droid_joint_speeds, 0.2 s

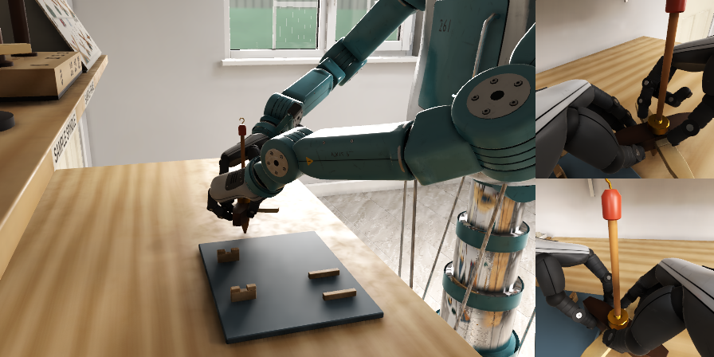R joints 31 41 -62 95 29 -22 77, 469 -89 73, 2 70 -72, 100 -2 1, 20, tips 15 22 125, 15 71 126, 6 43 74. L joints 47 18 -74 73 55 -27 42, 482 -50 59, -20 -56 -81, -94 34 0, 20, tips 16 -28 124, 24 -63 125, 7 -63 126. Torso joints 399. Base. Camera 582 716 388, -18 -93 -33, -98 19 1

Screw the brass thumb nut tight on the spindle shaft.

[0.86, 0.16, -1.08, -0.30, 1.03, 0.65, -0.64, 0.79, 0.000, 0.000, 0.000, 0.000, 0.000, 0.000, 0.000, 0.000, 0.000, 0.00, 0.00, 0.00, 0.00, 0.00, 0.00, 0.00, 0.94, 0.000, 0.000, 0.000, 0.000, 0.000, 0.000, 0.000, 0.000, 0.000, 0.000, 0.000, 0.000, 0.00]
